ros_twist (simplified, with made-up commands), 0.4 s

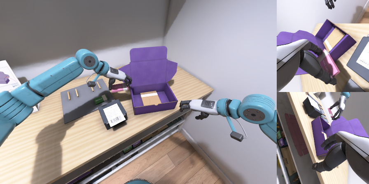R 431 -246 903, 27 -1 -96, 52 84 14, 60, tips 15 9 125, 21 84 126, 4 84 126. L 578 101 938, 20 4 -98, -24 97 -1, 88, tips 15 7 124, 21 -98 127, 4 -94 125. Base. Head 0 46. Camera 164 0 1326, 70 0 -72, 0 -100 0

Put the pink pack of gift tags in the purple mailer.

right_twist: {linear: {x: 0.000, y: 0.000, z: 0.000}, angular: {x: 0.00, y: 0.00, z: 0.00}}
right_gripper: {position: 0.060}
right_thumb: {thumb_x: 0.000, thumb_y: 0.000, thumb_z: 0.000}
right_index: {index_x: 0.000, index_y: 0.000, index_z: 0.000}
right_middle: {middle_x: 0.000, middle_y: 0.000, middle_z: 0.000}
left_twist: {linear: {x: 0.036, y: -0.213, z: -0.024}, angular: {x: -0.01, y: 0.01, z: -0.08}}
left_gripper: {position: 0.074}
left_thumb: {thumb_x: 0.000, thumb_y: 0.000, thumb_z: 0.000}
left_index: {index_x: 0.000, index_y: 0.000, index_z: 0.000}
left_middle: {middle_x: 0.000, middle_y: 0.000, middle_z: 0.000}
cmd_vel: {linear: {x: 0.000, y: 0.000}, angular: {z: 0.000}}
head: {pan: 0.00, tilt: 0.00}
